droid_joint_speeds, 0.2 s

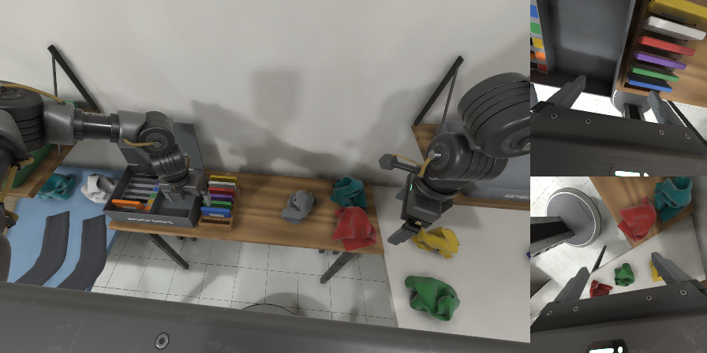R joints -58 146 41 137 -51 -1 112, 380 -270 302, 0 0 -100, 94 -34 0, 110. L joints 82 38 -115 102 -62 -12 152, 468 286 124, 0 0 -100, 0 -100 0, 110. Torso joints 893. Base. Head 6 54. Camera 123 7 779, 58 6 -81, 10 -99 0

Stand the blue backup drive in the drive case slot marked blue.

[0.01, 0.00, 0.00, 0.00, 0.00, 0.01, 0.00, 0.00, -0.05, -0.46, 0.03, -0.04, -0.06, -0.04, 0.43, 0.00, -0.003, 0.000, 0.000, 0.00, 0.00, 0.00]
